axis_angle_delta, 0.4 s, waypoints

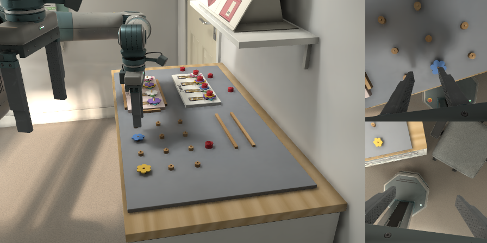R 397 -196 311, 0 0 -100, 0 -100 0, 128. L 451 239 73, 0 1 -100, 15 -99 -1, 52. Base. Camera 753 -792 616, -14 88 -46, 99 15 -1

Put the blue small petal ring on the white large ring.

right position: 0.0 0.0 0.0; rotation: 0.97 0.23 -0.02 0.1
left position: 0.4 -3.2 -2.0; rotation: -0.63 0.40 0.67 0.6
base: 0.0 0.0 0.0
